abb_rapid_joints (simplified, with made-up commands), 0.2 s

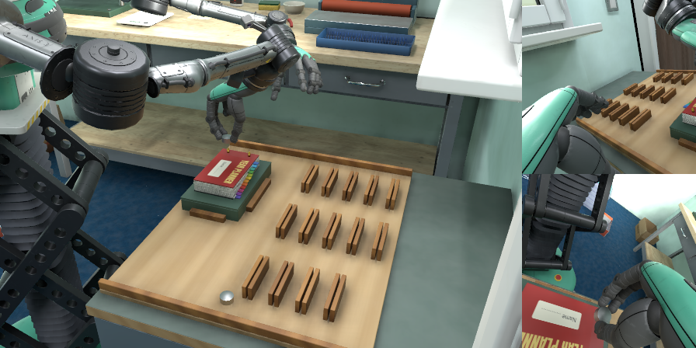R joints 73 28 -80 77 112 -91 -96, 426 -54 121, -3 3 -100, -80 60 4, 15, tips 14 30 125, 23 60 125, 6 60 125, -10 42 58, -22 41 52. L joints 62 39 -67 57 141 -60 -64, 573 128 136, -14 -61 -78, -55 71 -45, 96, tips 15 12 123, 21 -106 124, 4 -106 125, -13 -107 122, -28 -104 102. Torso joints 324. Base. Camera 446 -974 580, 5 86 -52, 100 -6 0
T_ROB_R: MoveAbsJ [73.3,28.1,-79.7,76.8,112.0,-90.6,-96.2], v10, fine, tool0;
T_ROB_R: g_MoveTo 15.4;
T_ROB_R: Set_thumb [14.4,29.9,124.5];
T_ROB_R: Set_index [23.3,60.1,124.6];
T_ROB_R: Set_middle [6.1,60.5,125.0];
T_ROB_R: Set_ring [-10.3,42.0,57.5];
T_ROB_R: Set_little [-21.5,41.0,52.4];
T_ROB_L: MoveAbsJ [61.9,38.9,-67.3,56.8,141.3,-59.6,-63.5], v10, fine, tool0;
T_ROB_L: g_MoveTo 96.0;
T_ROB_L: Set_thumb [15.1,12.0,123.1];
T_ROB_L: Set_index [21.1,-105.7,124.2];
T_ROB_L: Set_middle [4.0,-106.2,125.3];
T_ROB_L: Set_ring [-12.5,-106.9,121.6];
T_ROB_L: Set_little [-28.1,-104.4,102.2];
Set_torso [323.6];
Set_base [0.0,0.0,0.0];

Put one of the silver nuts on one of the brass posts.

T_ROB_R: MoveAbsJ [75.2,20.8,-81.8,69.6,111.4,-97.3,-106.1], v150, fine, tool0;
T_ROB_R: g_MoveTo 0.1;
T_ROB_R: Set_thumb [14.5,36.2,123.3];
T_ROB_R: Set_index [22.9,57.8,123.9];
T_ROB_R: Set_middle [6.1,57.4,123.7];
T_ROB_R: Set_ring [-10.4,42.0,57.7];
T_ROB_R: Set_little [-21.7,41.6,52.4];
T_ROB_L: MoveAbsJ [61.8,38.8,-67.3,56.6,141.4,-59.7,-63.7], v10, fine, tool0;
Set_torso [324.6];
